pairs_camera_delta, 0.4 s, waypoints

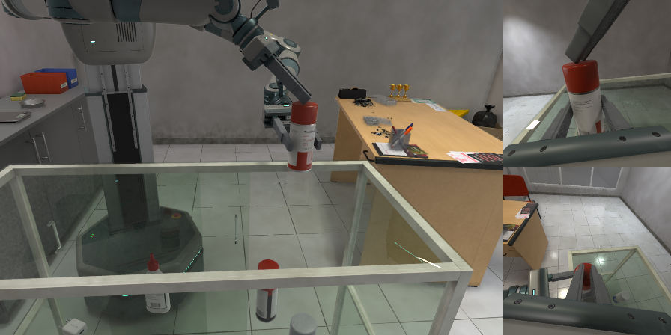R 121 -164 763, 70 70 17, -20 41 -89, 15. L 125 -57 796, 21 60 -78, -98 7 -21, 61. Camera 1233, 2 -91 -42

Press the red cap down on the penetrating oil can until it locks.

R: position x=+0 y=-13 z=-7 rotation rx=+0.4 ry=-0.5 rz=+1.3 | L: position x=+1 y=+0 z=-1 grip=-20
